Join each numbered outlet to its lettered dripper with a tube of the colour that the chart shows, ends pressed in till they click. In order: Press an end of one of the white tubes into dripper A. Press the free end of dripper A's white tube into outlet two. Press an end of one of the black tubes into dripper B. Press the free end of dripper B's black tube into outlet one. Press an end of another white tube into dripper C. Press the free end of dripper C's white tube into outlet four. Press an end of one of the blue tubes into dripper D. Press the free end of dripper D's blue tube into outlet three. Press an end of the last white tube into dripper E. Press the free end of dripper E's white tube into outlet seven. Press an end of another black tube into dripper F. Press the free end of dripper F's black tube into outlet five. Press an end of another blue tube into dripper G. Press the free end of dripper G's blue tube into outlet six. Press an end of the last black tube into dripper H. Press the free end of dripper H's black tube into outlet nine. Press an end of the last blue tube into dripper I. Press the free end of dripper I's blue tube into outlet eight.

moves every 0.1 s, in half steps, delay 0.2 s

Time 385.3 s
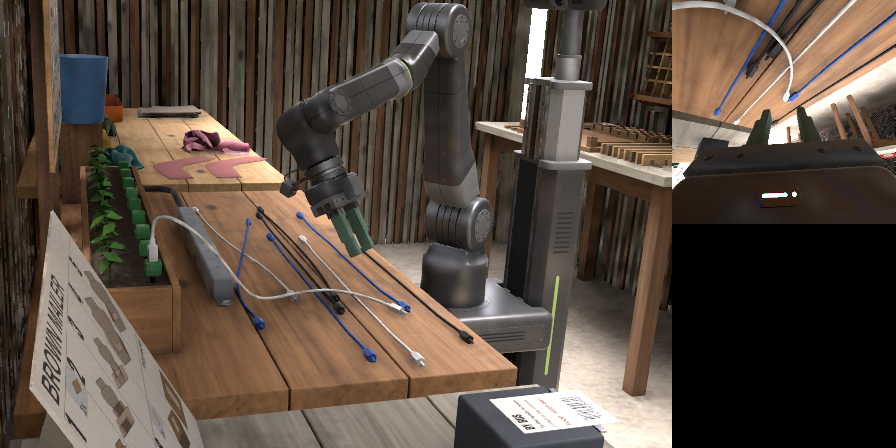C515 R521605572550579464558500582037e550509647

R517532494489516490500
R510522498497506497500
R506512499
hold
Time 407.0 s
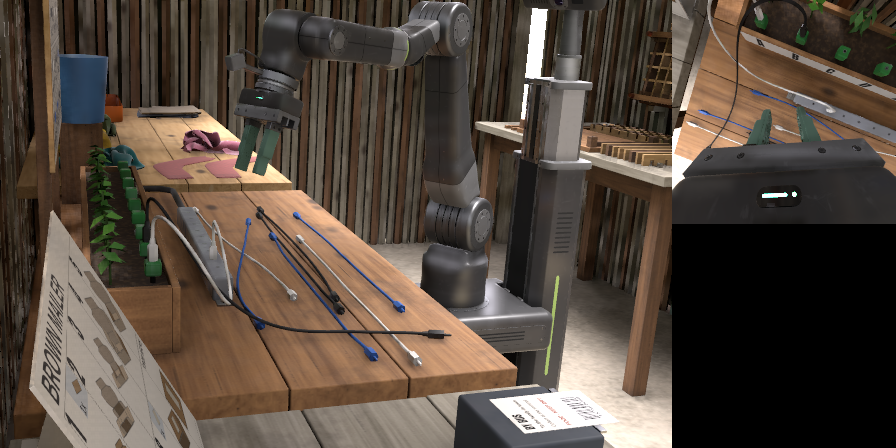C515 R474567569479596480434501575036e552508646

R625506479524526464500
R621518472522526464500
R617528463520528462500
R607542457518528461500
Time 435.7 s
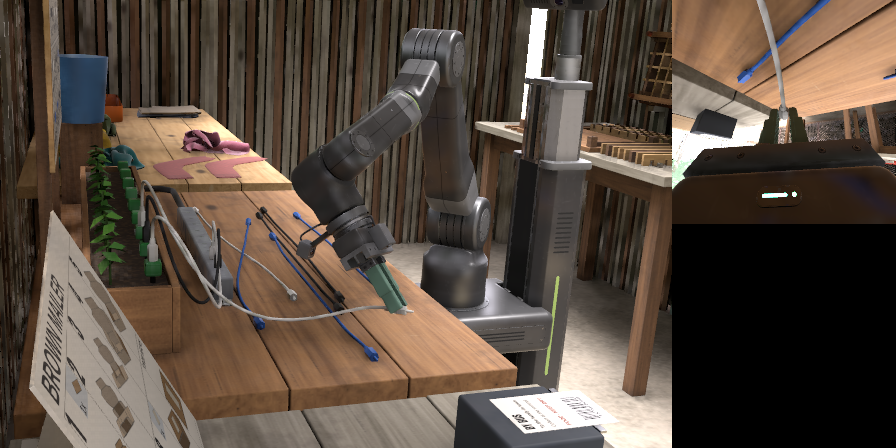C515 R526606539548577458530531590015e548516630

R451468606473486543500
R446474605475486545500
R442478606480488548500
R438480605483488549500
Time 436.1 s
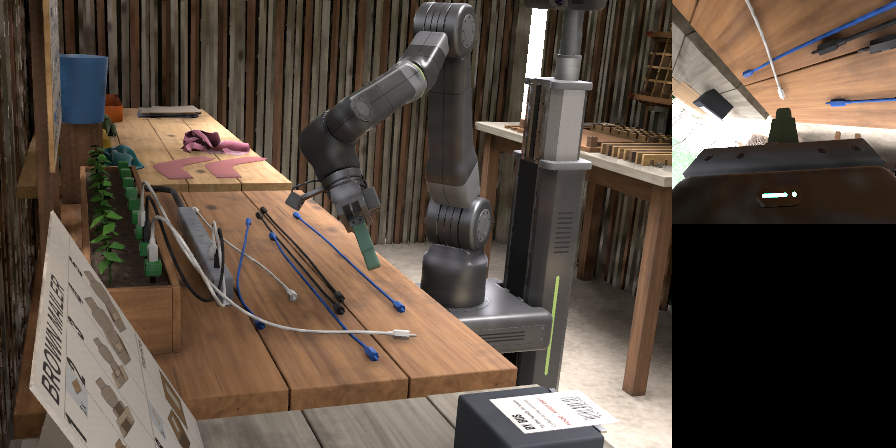C515 R517600558531579447510553584000e556506652

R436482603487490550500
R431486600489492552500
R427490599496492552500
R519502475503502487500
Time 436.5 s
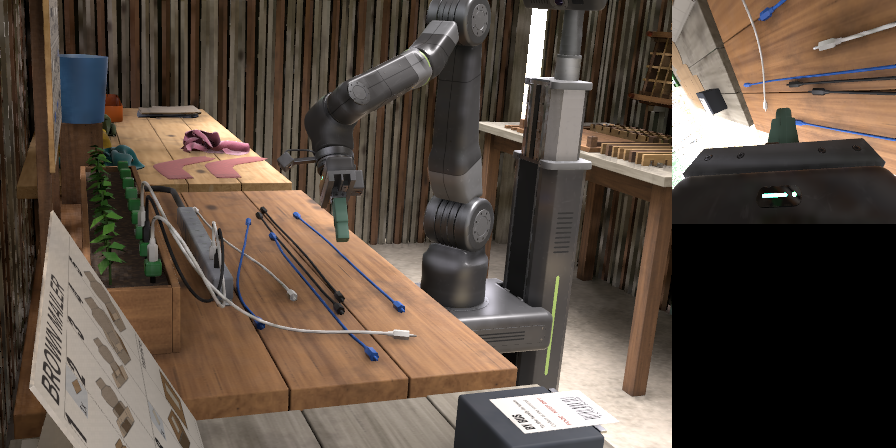C515 R502596583504578437479562576000e565503668

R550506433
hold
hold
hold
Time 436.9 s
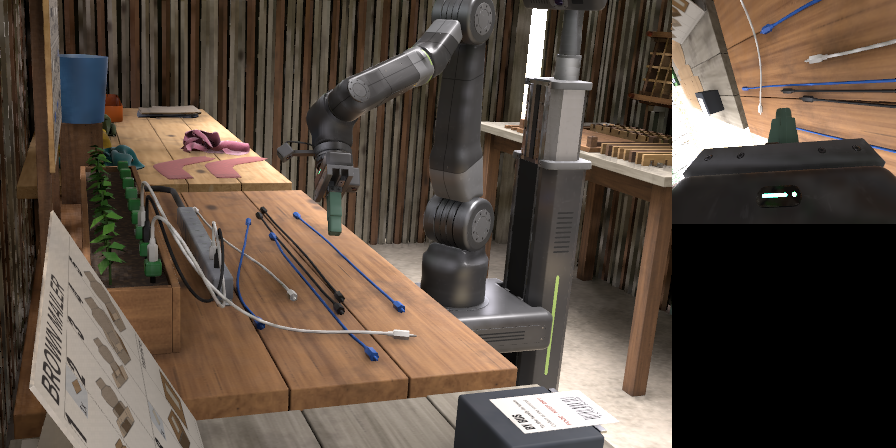C515 R504596580507579439482562577000e564503666

R508502482508502492500
R514504462517504484514
R519506442527506475506
R523508431534506468519
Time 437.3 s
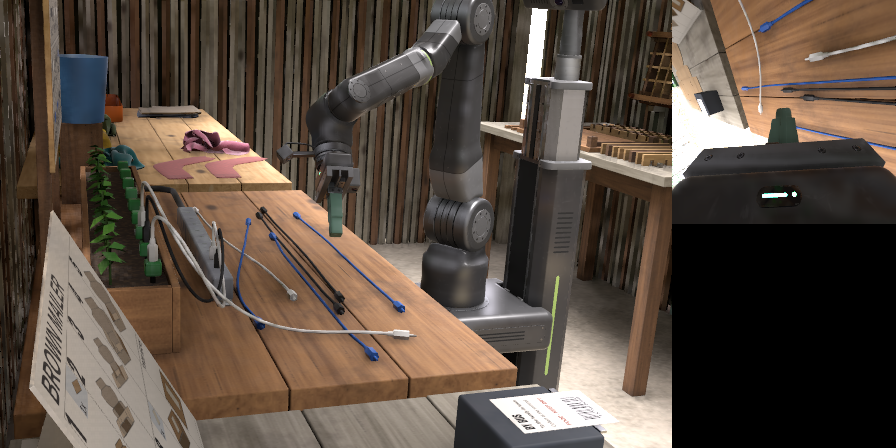C515 R506596576511581443487558580000e562504663

R528514418538504462500
R530518409541502458521
R534522408541500454500
R533524412537496455515
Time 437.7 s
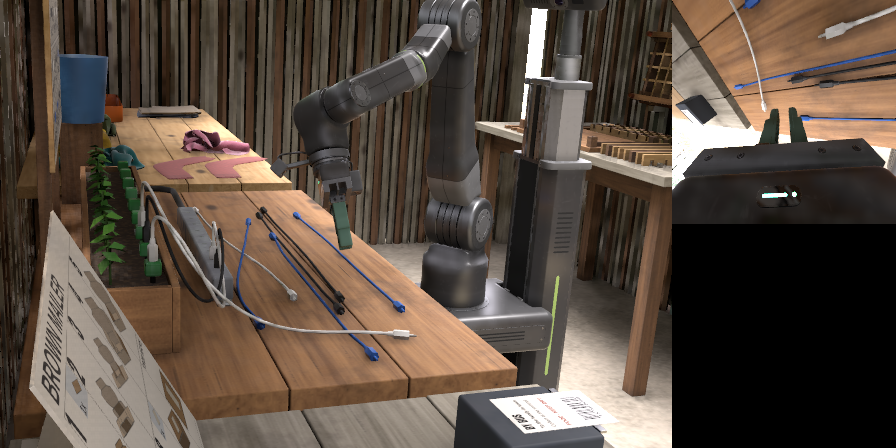C515 R511599559533588467503534594021e550510642

R533528420531494456500
R536534432527492459500
R532536452520492464500
R528536469514492470500
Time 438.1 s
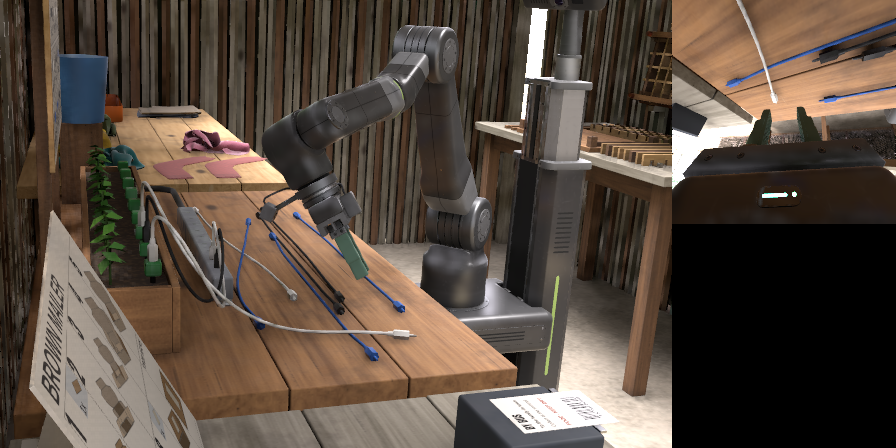C515 R518605543558581488506510599036e538527616

R519528485506496482500
R513520495
R508508500
R502502501500500500500
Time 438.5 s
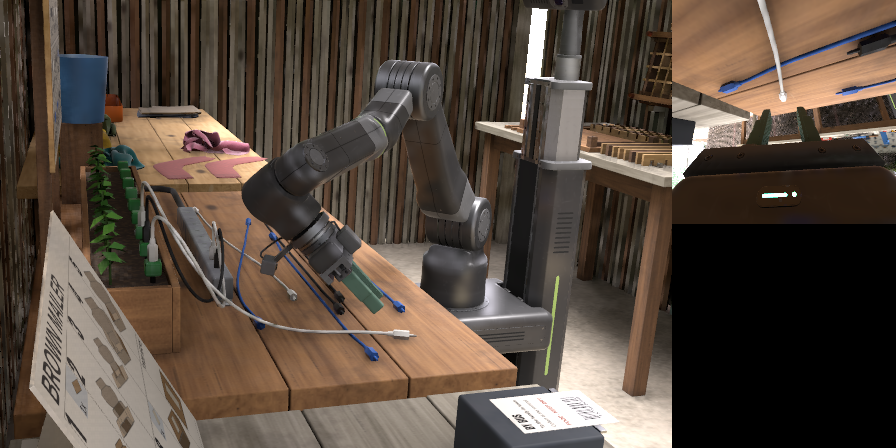C515 R522612537571570498503500600036e534536608

hold
hold
hold
hold
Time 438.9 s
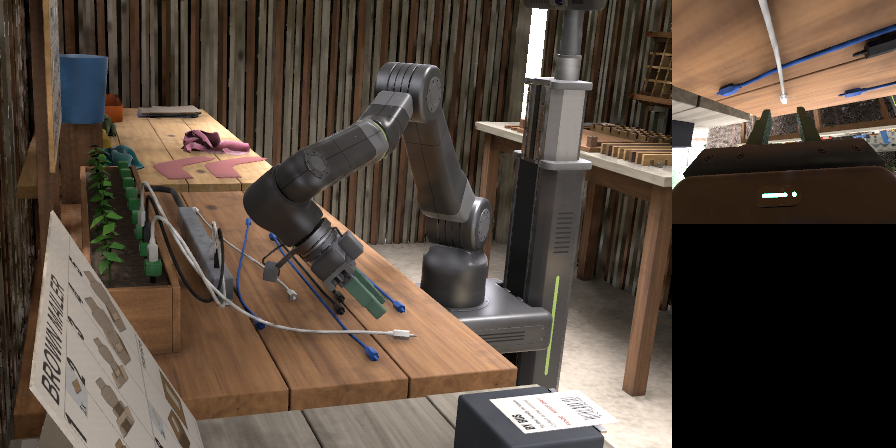C515 R523613537571570498503500600036e534536607

R515504501499500502486
R529512501
R538522504499500504500
R535528502499500506500
R529530501
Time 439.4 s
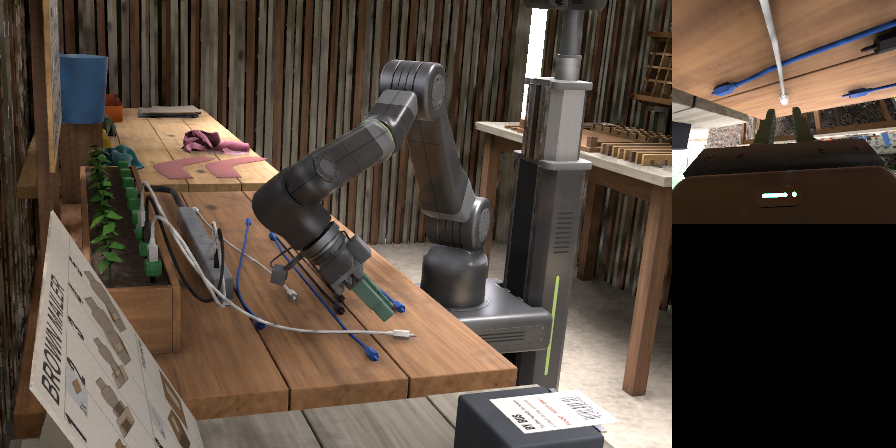C515 R529617537569572498503500600022e537535607

R517528502
R507520503
R502510501
hold
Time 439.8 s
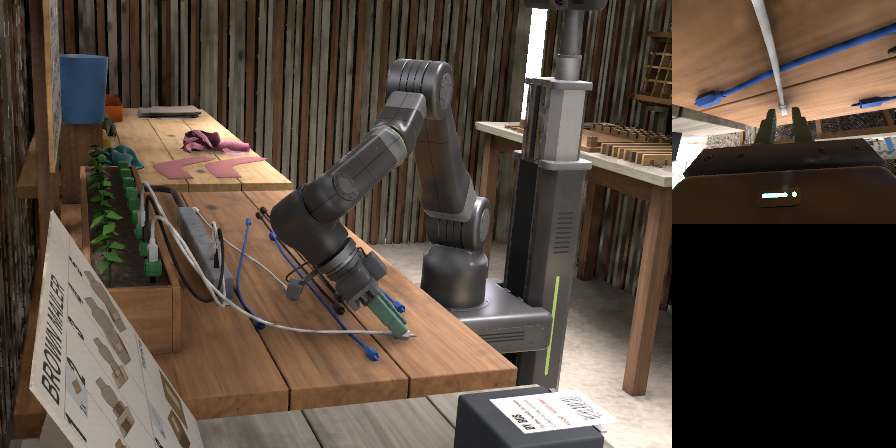C515 R532622537569573498503501600022e539535606

hold
R500498502500500502478
hold
hold
hold
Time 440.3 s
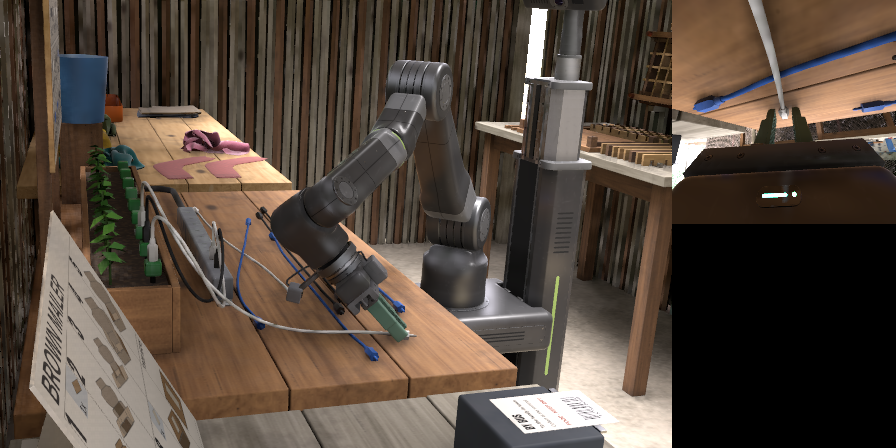C515 R532622537568573498503500600022e539535606

hold
hold
hold
hold
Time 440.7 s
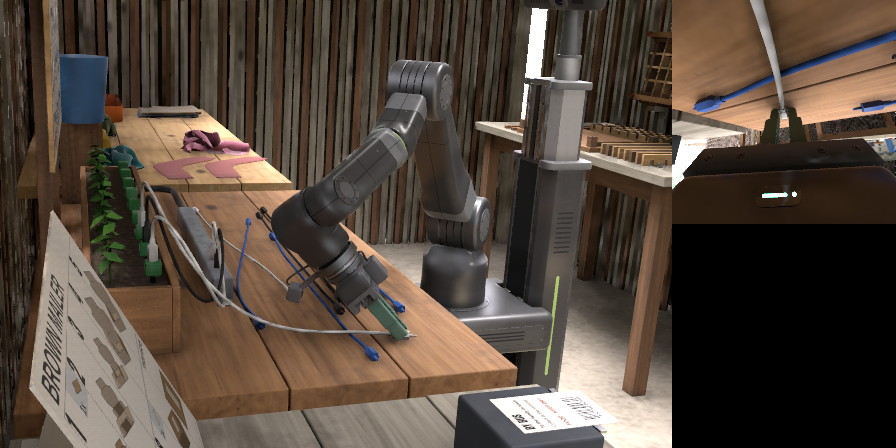C515 R532622537568573498503500600012e539535606

R500478508500498502500
R498458519499496506500
R491444539498492517500
R481444560500486527500
R470444583500482535500
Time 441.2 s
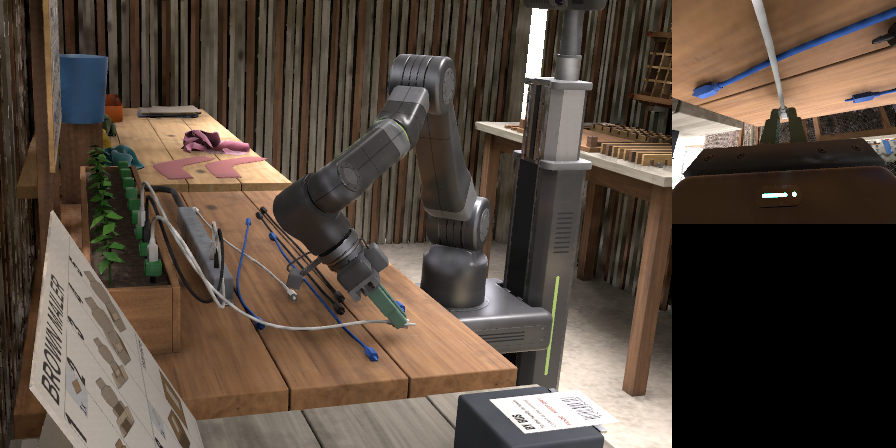C515 R531615541564577500499501600012e541530611

R463450597497480540500
R455458605495480542500
R449466606495480542500
R445472607493480541500
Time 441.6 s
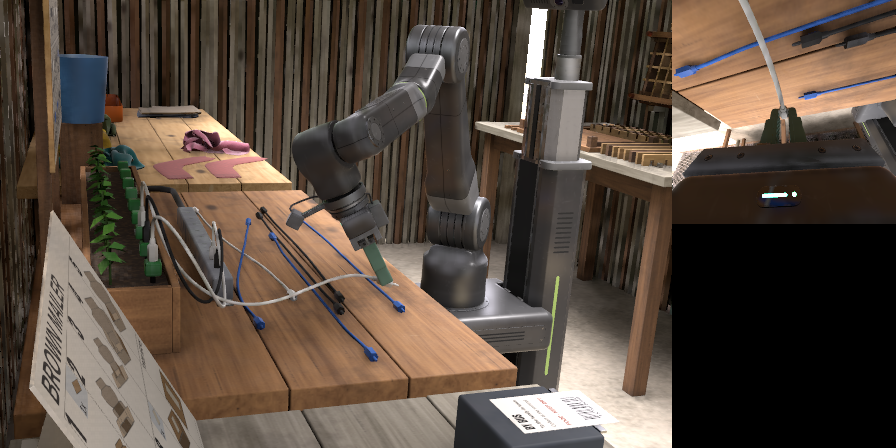C515 R523605560540591505486501599012e550516628

R441474606491480541500
R436478603491480541500
R433482600491480541500
R429486599489480540500
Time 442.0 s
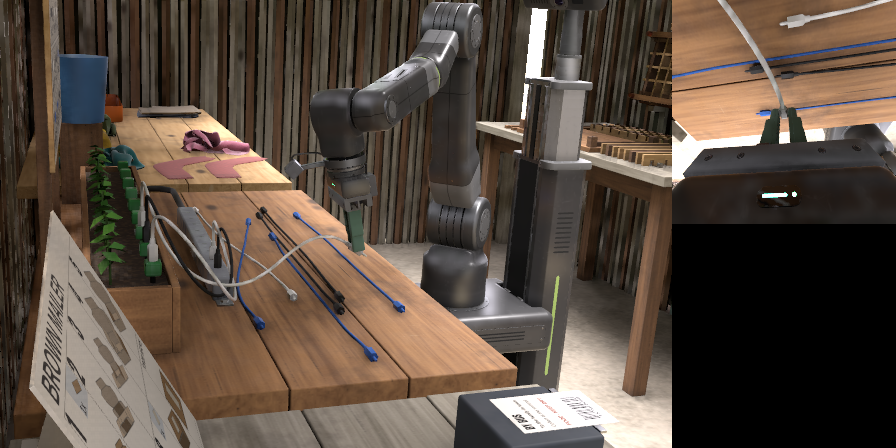C515 R510600582511599502472501596012e558507648

R422488596485480540500
R416492591484480539500
R415494585484480539500
R410498580482480537500
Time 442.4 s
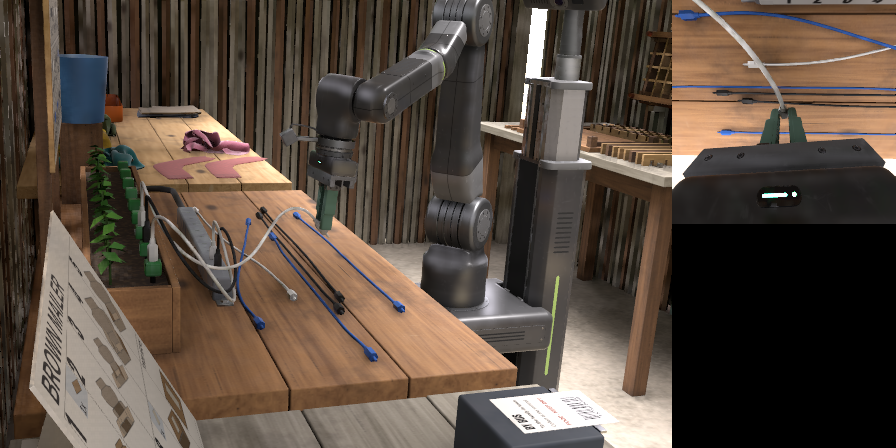C515 R494597602484598491457501590012e565503665

R405500576480480538500
R400506566478480536500
R398510557478482536500
R399514542479484532500
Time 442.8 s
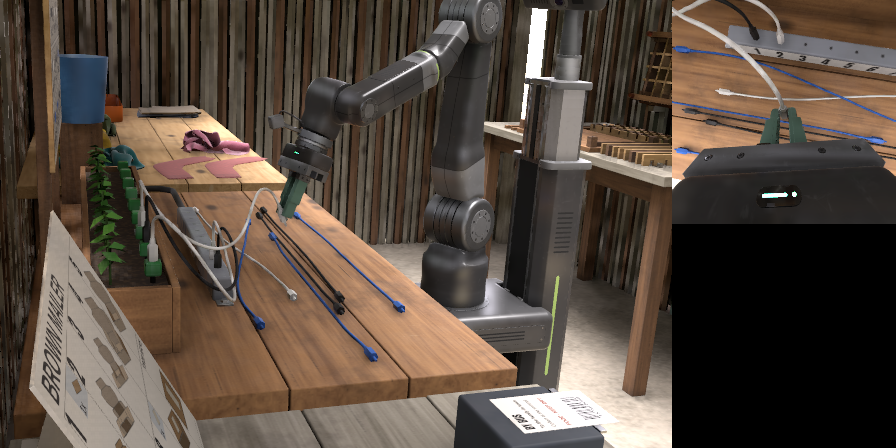C515 R475597617462588473444501583012e568502672

R404516528480484527500
R415518514481486525500
R427518503484490520500
R439520492491494512500
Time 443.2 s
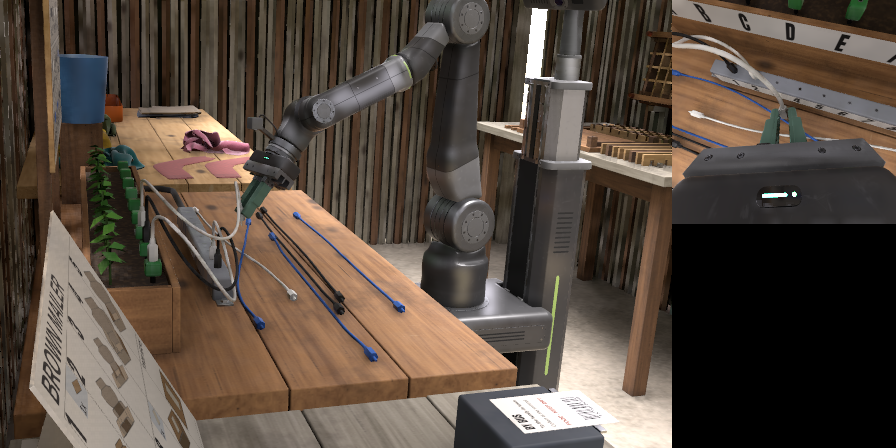C515 R453601623448572454433500575012e558503669

R447522486
R465520483499500502500
R480512486
R492504494
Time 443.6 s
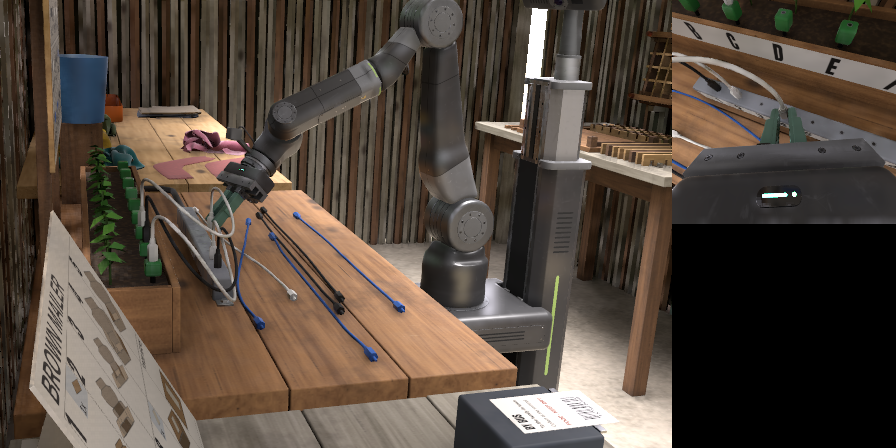C515 R443606621447569451432500574012e546506665

hold
hold
hold
R502504500
R502510500501500498500
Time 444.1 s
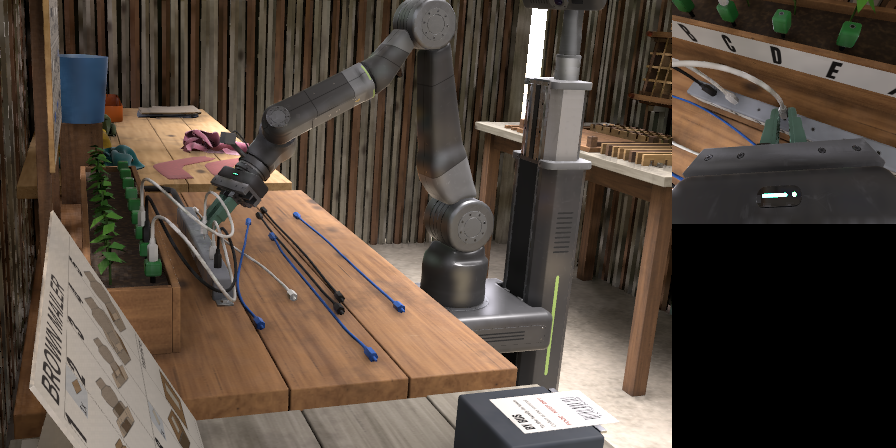C515 R442606620446569451432500574012e545507664

R502514500
R502516501
R502518501
R502518500
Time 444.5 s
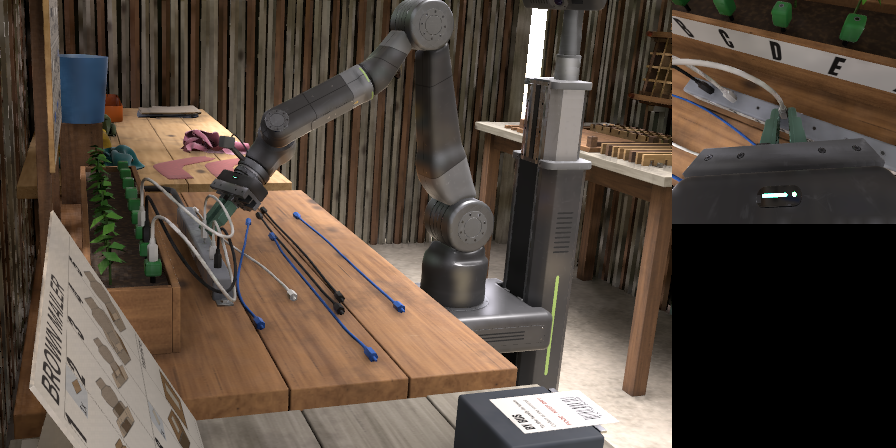C515 R442609620447569451432500574012e543507664

R502520500
R502522500
R500520500
hold
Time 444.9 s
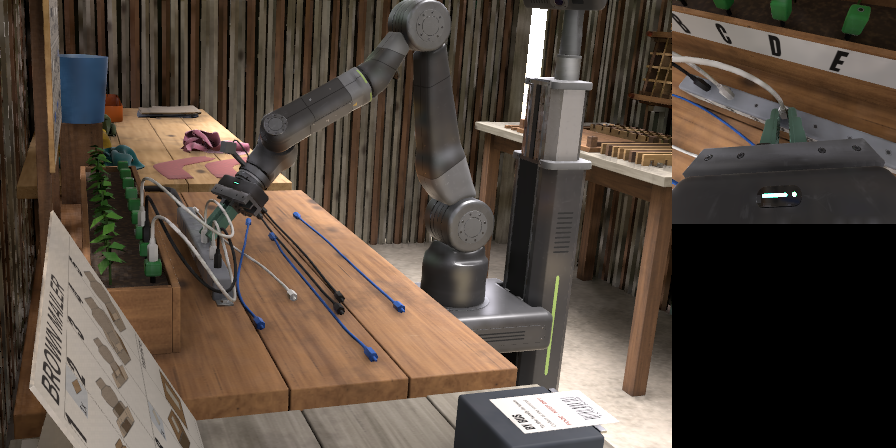C515 R442612620446569451432500574012e541508663

R500514500
hold
R502514500501500498514
R502510500501500498507
R502508500501500498509
R502506500
R500504500501500498514
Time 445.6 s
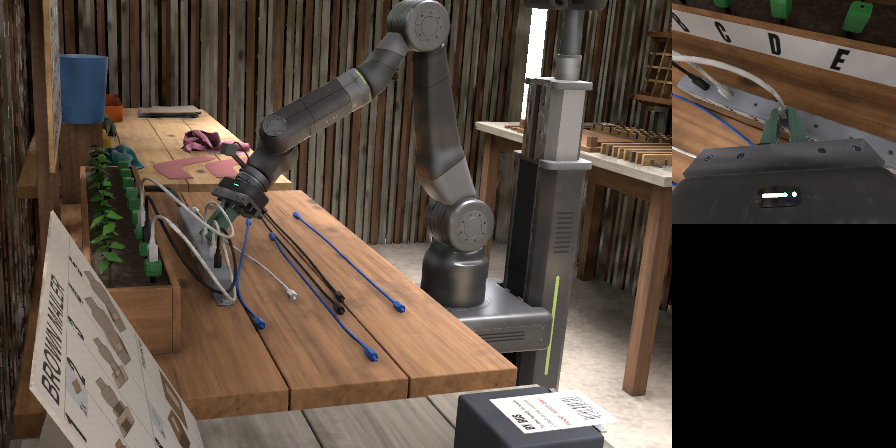C515 R442612620446568451432500574012e541508663

R500498500
R502496501
R513484511
R524468523500498500500
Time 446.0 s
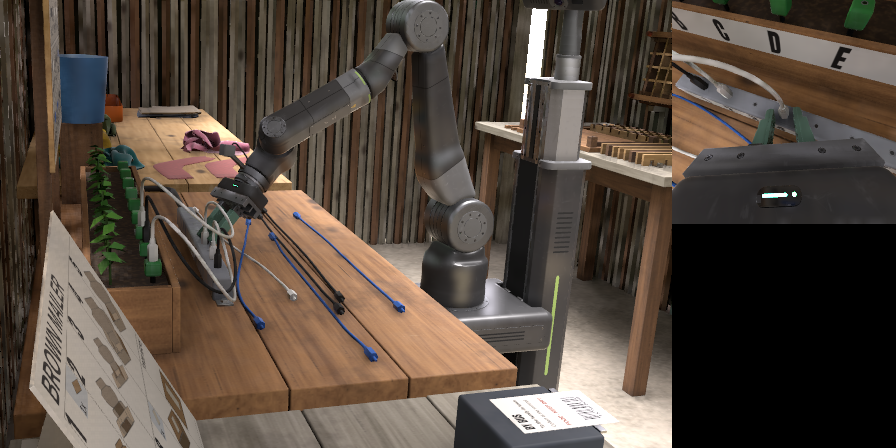C515 R442612620447569451432500574026e541508663

R539452534505496495500
R546440541511490487506
R556428545524480478500
R559420552536472469510
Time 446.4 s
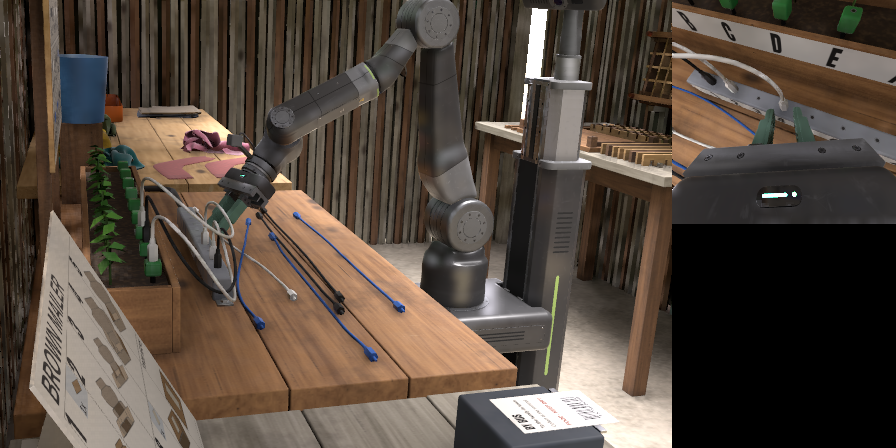C515 R450603626452573452430500571026e552504668

R557414559543468465500
R552414566548468466500
R545420580550468468500
R536434592551468472500
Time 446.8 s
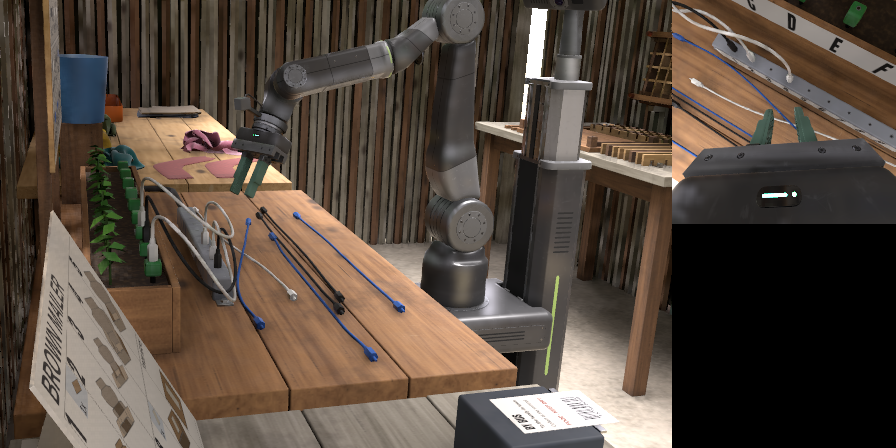C515 R460587637476591465417500556036e561503672

R519472607552468476500
R500512613552468478500
R484548608555468481500
R478570598556468485500
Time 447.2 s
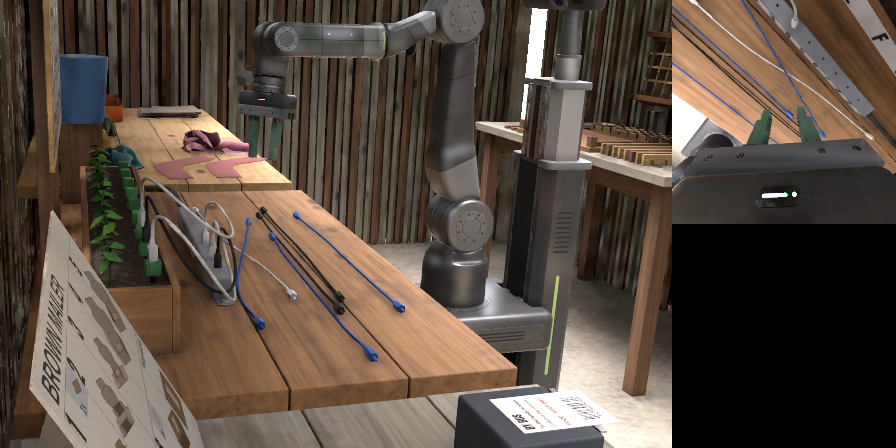C515 R466578657498600498406499535036e556504670

R475582586556466487500
R473586578555466491500
R471586568554468496500
R473580560551470498500
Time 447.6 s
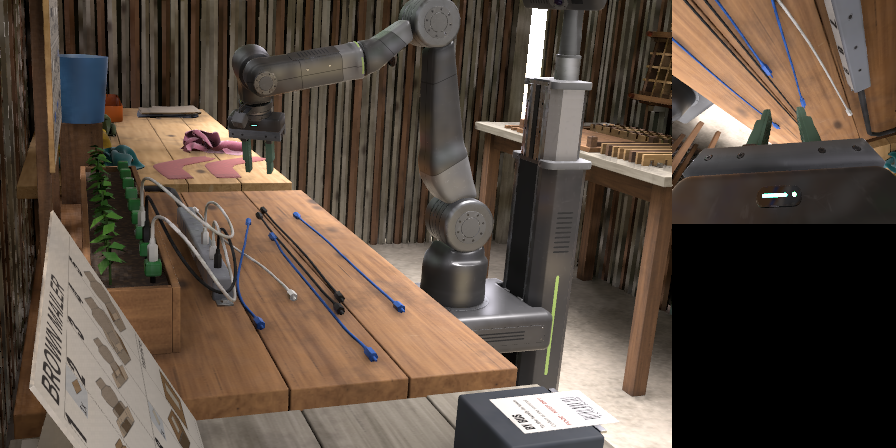C515 R461592677505592538401500512036e542507666

R480568546541474501500
R485554534531480503500
R492540520519488504500
R496528511
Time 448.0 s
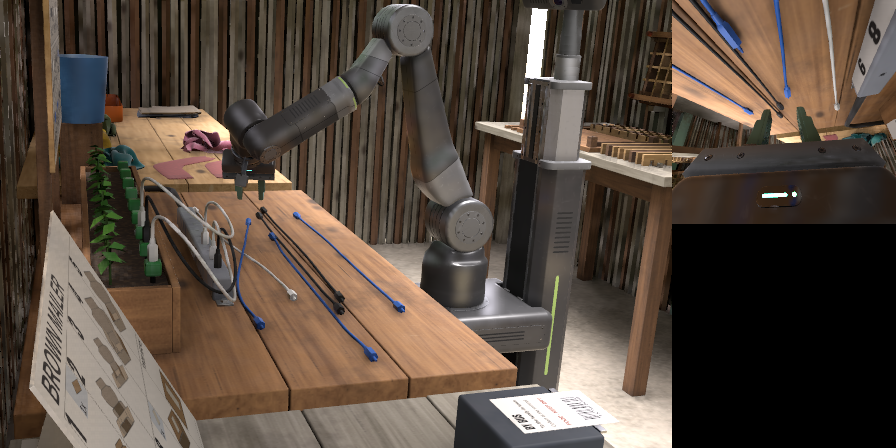C515 R456609690494573568400500491036e531512662

R499512506
hold
hold
hold
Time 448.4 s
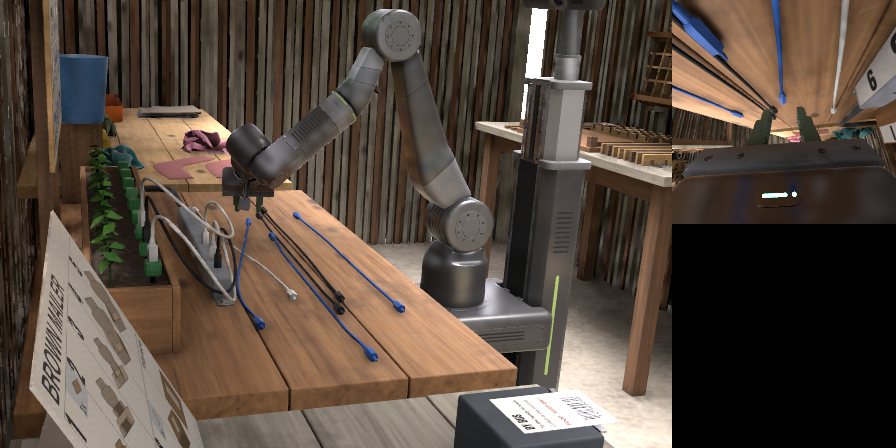C515 R455613691492571570401500489036e528513661

R501506514502502500486
R500512529
R500524537502502500500
R502530534502500501500
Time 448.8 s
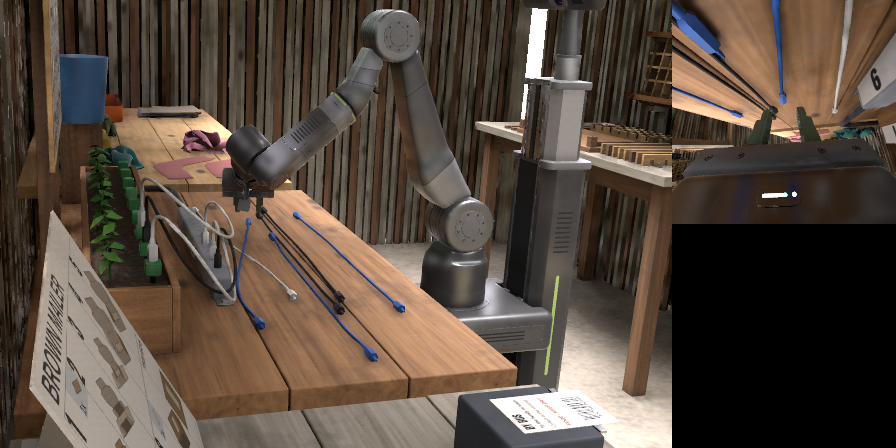C515 R455614694493570571400500490025e527513662

R502532524502500501500
R501528514
R500520508
R501512504
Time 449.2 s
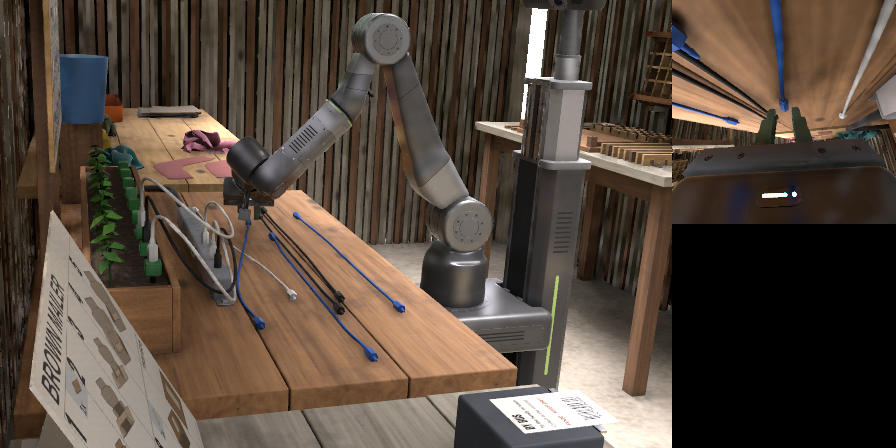C515 R455622700493569572400500491022e522516663

hold
hold
R502498500500500500478
hold
hold
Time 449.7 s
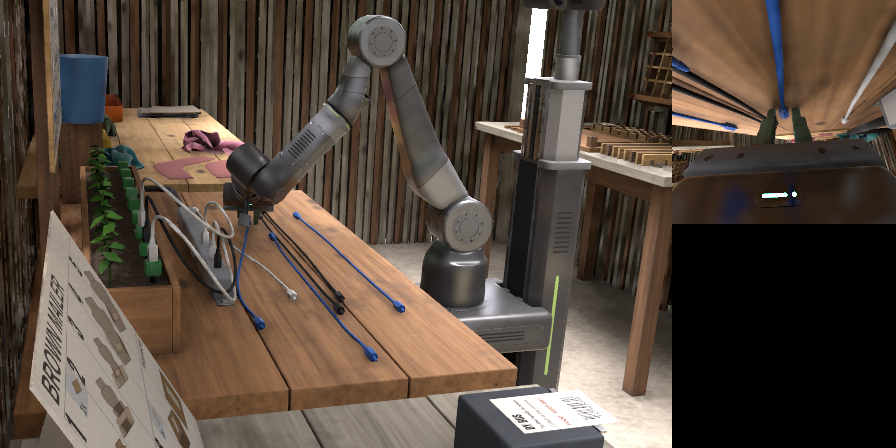C515 R455623700493569572400500491022e521516663

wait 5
R502500500
hold
hold
R501480498498502499500
R503456493494502499500
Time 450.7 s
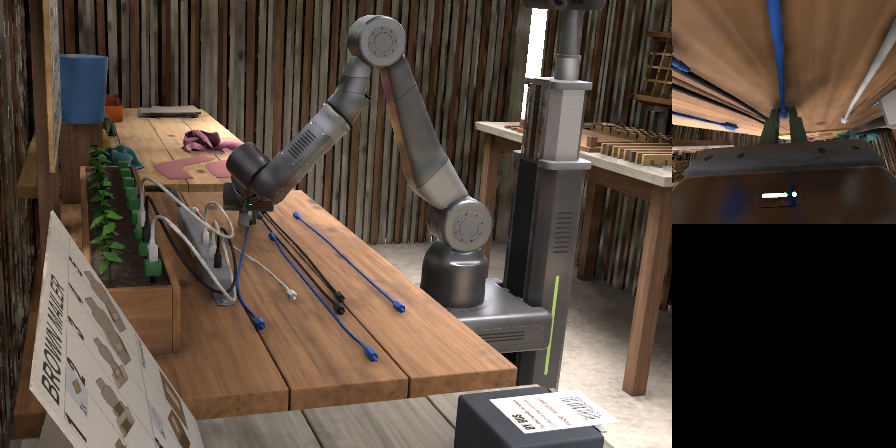C515 R455622700494569572400500491014e521516663

R503432487484506500500
R506420480473510500500
R504408466467512499500
R505400452463512498500
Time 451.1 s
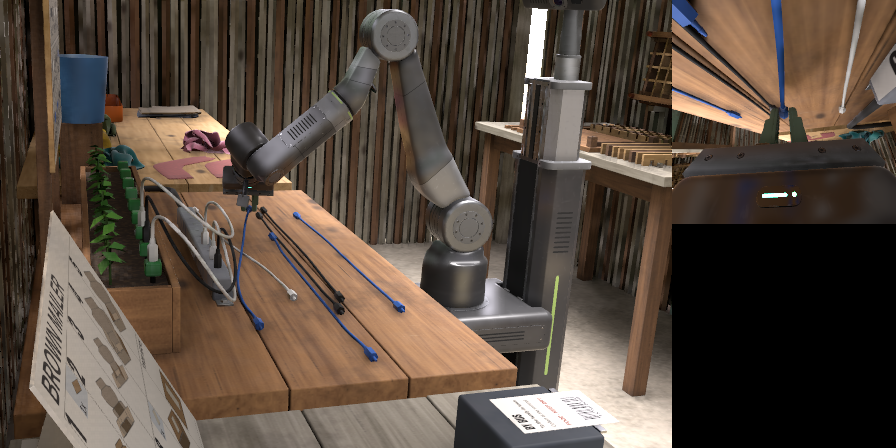C515 R455610697496577564400500495014e531511665

R502400440461512499500
R498404431459514501500
R492412422460514503500
R488418412460514503500
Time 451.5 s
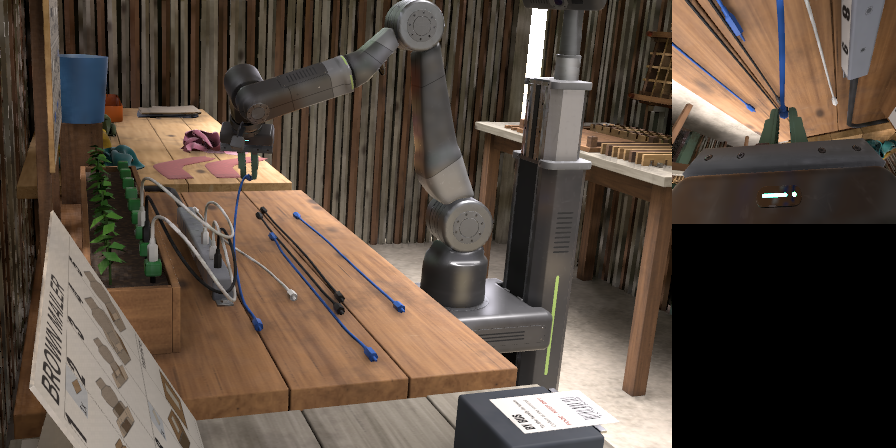C515 R455587683501593536400499505014e542507668

R482424406460514503500
R475430401458514506500
R470440396459514508500
R464450391461514507500
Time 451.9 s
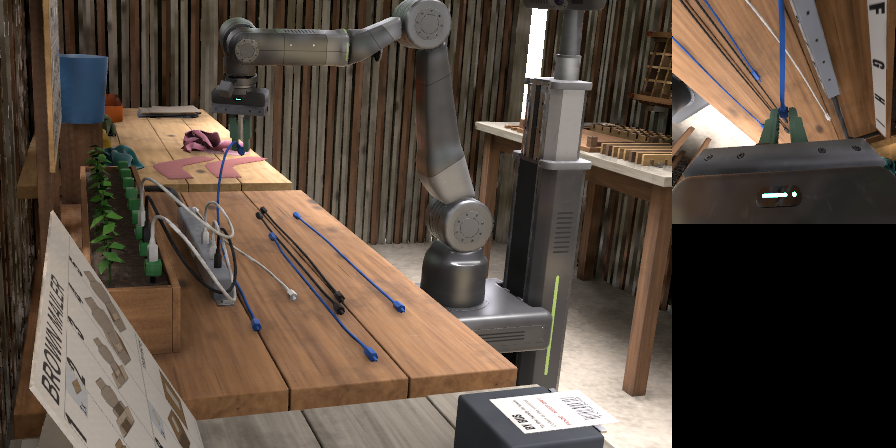C515 R450571663499600507401498515014e543507667

R458460389461514509500
R451470388459516510500
R445480388460516511500
R441492388460514511500
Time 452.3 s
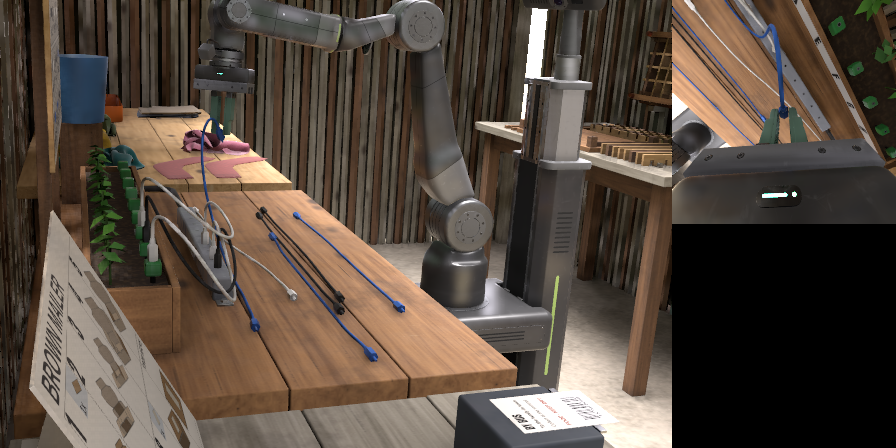C515 R443563642494598483403498525014e538508665

R438506391460514513500
R437520396460516515500
R436536402460516515500
R438550410460516515500
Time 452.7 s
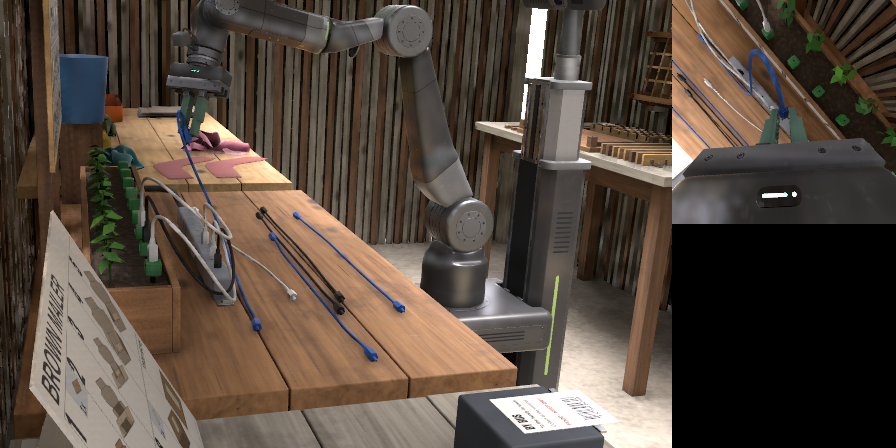C515 R428565616480587454407498536014e532511661

R445562424465514516500
R457568440469514515500
R471568462480510511500
R482562477
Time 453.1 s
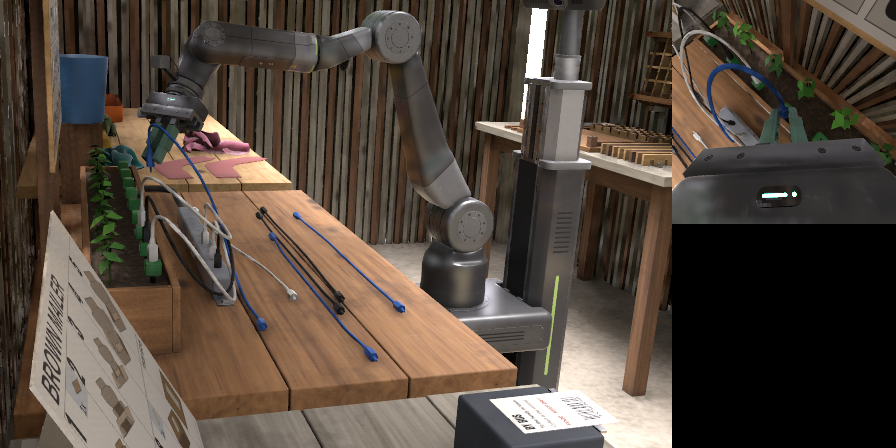C515 R417577601467571438411498545014e526514658

R491548490
R497532497
R500514500
hold
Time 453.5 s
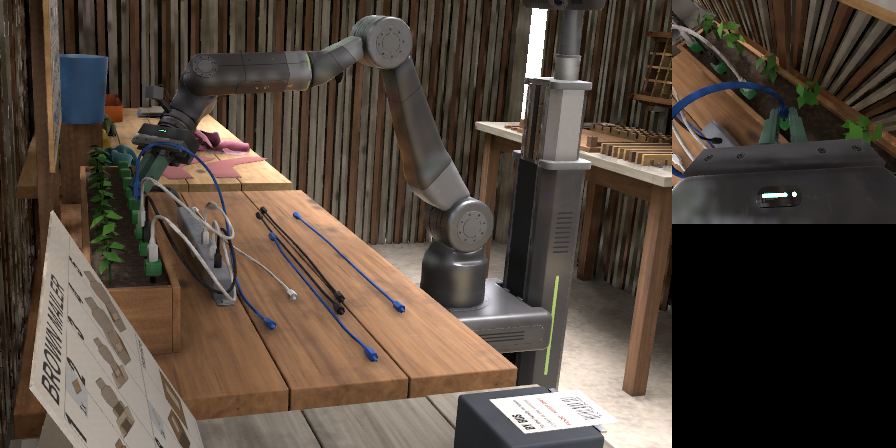C515 R415586598465569437411497546014e523517656

hold
R502500501
hold
hold
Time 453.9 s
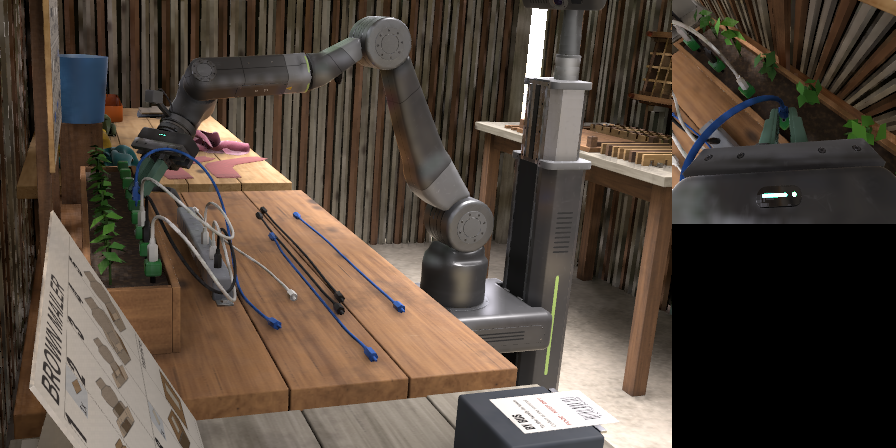C515 R415587598465570437411497546014e522517656

hold
hold
hold
hold
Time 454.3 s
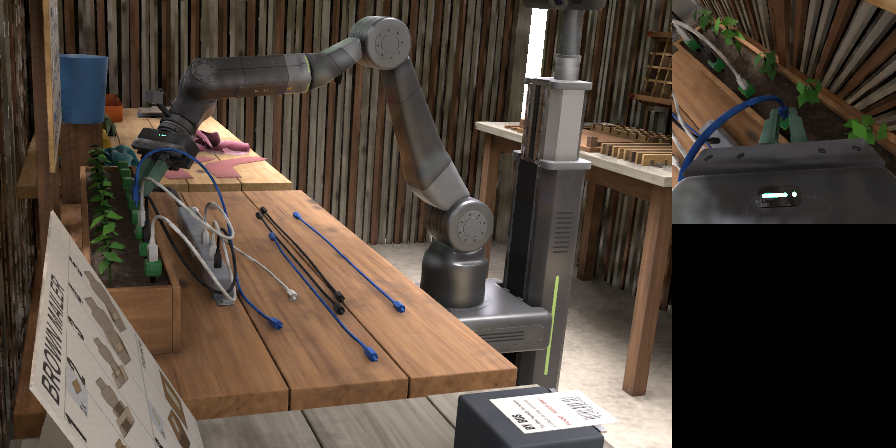C515 R415587598465570437411497546014e522517656

hold
R502504501498500499500
R504508501497500497500
R504514501
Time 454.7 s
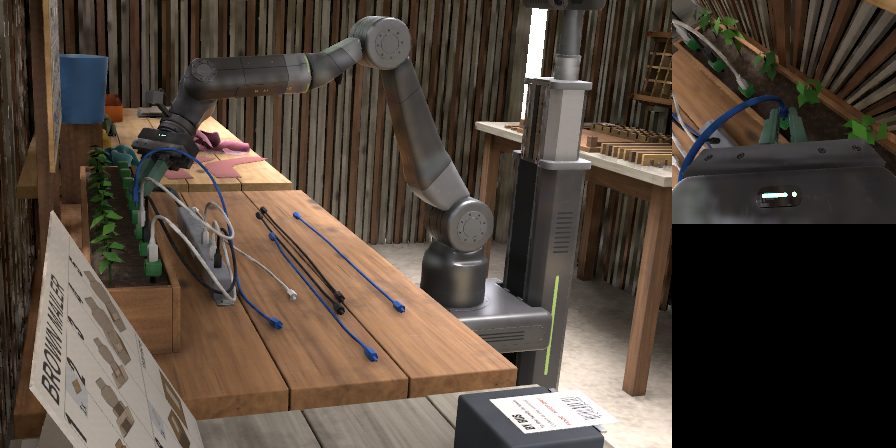C515 R415587598466569437411499546014e522517656

R504516501
R502518501
R502520500
R502522500
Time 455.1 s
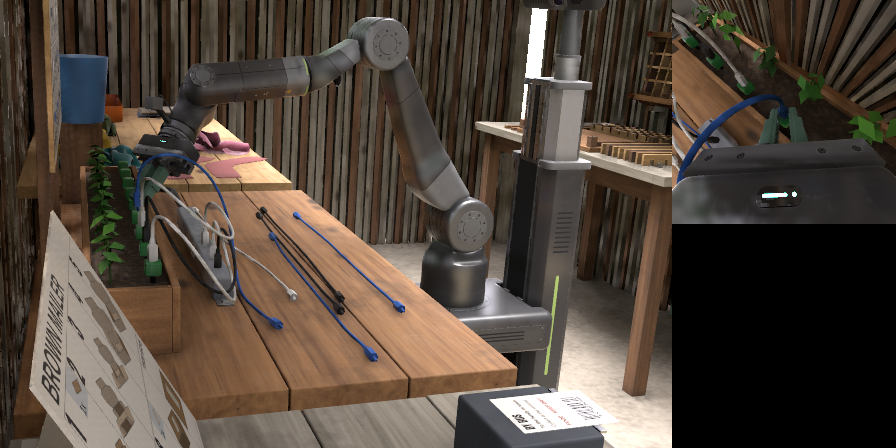C515 R416590598466569436411499546014e521517656

R502524500
R502522500
R502518500501500498500
hold
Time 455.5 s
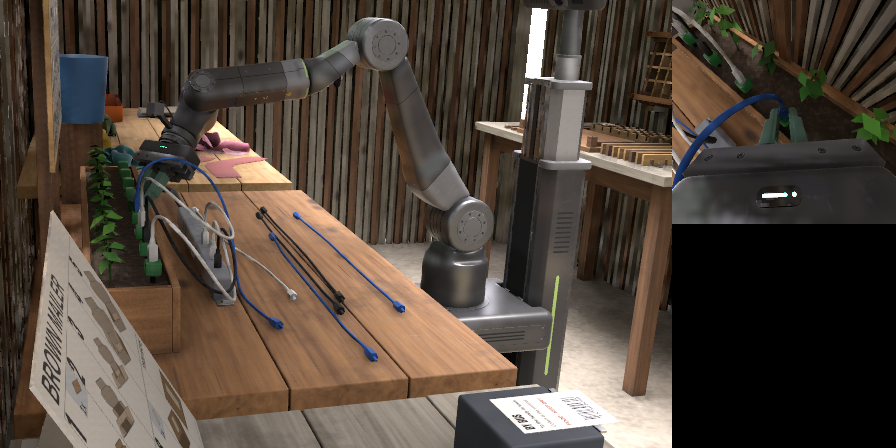C515 R416592598465568435411499546014e521517656

hold
R502514500503500497514
R502510500503500497508
R502506500
R502504500503498497513
hold
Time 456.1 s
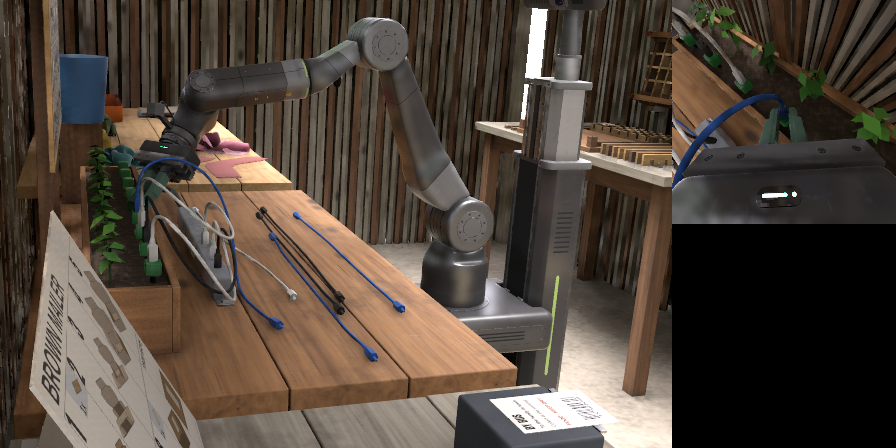C515 R416592598466568435411499547014e521518656

hold
hold
R503494503
R509482514
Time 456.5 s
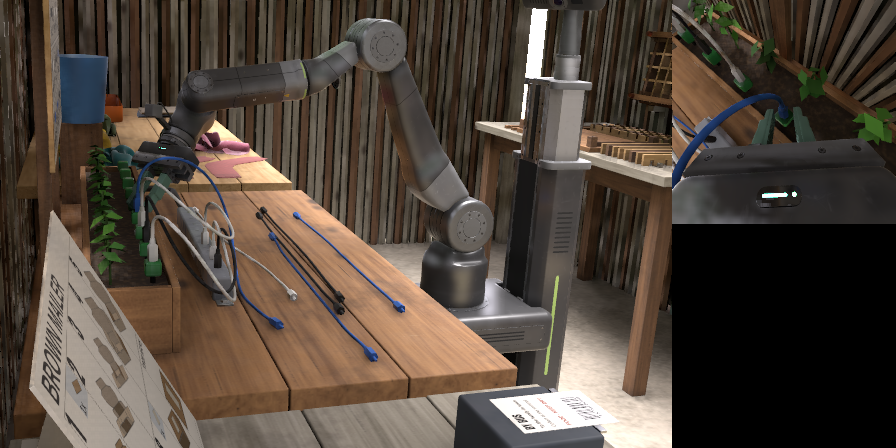C515 R415593598467569436411500546027e521518656

R517468529500502500500
R528454543504508499500
R540444550511516495505
R559442552520532487500
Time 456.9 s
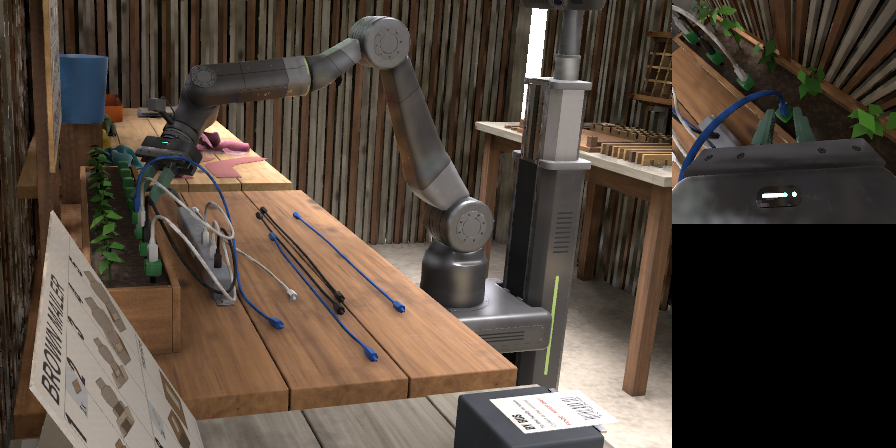C515 R418588602466569436412500547027e526514659

R574444546528544479510
R590448534531550472500
R600452526528554471500
R610462513526556469500
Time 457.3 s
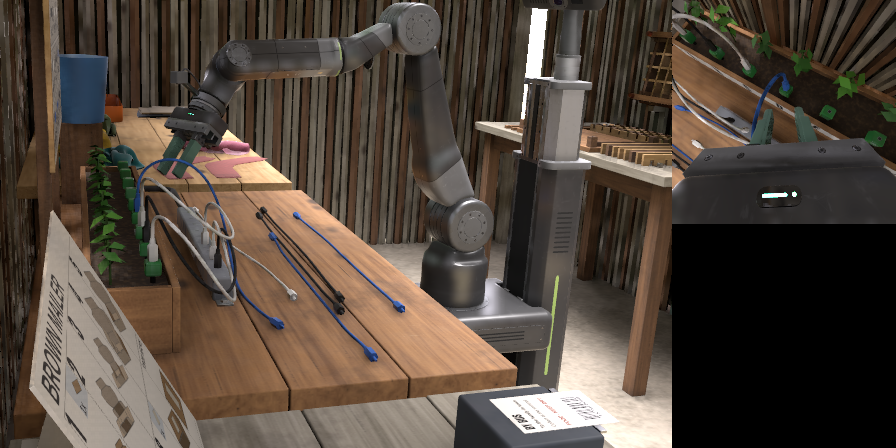C515 R431576613462582457426500567037e544507662

R617470500523556466500
R617482481520556462500
R616494467515556460500
R610510450511554458500
